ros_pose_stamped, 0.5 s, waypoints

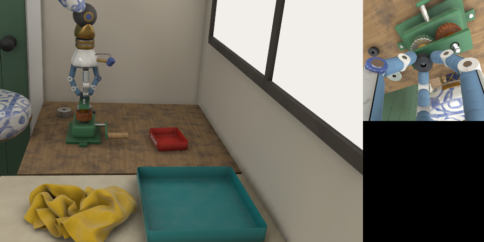R 401 57 140, 1 0 -100, -81 -58 -1, 25, tips 0 -20 147, 18 10 147, -18 10 147. Base. Camera 444 -1360 586, 19 92 -35, 98 -17 8
pose: {position: {x: 0.4009, y: 0.0573, z: 0.1405}, orientation: {x: -0.890, y: 0.456, z: -0.002, w: 0.003}}
gripper: {position: 0.0251}
thumb: {thumb_x: 0.0000, thumb_y: -0.0200, thumb_z: 0.1466}
index: {index_x: 0.0179, index_y: 0.0102, index_z: 0.1469}
middle: {middle_x: -0.0182, middle_y: 0.0105, middle_z: 0.1472}
base: {forward: 0.0000, left: 0.0000, turn_left: 0.000}

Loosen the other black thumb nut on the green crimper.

pose: {position: {x: 0.4011, y: 0.0570, z: 0.1400}, orientation: {x: -0.996, y: 0.087, z: -0.003, w: 0.000}}
gripper: {position: 0.0071}
thumb: {thumb_x: 0.0000, thumb_y: -0.0071, thumb_z: 0.1406}
index: {index_x: 0.0007, index_y: 0.0004, index_z: 0.1376}
middle: {middle_x: -0.0004, middle_y: 0.0005, middle_z: 0.1371}
base: {forward: 0.0002, left: 0.0000, turn_left: 0.000}
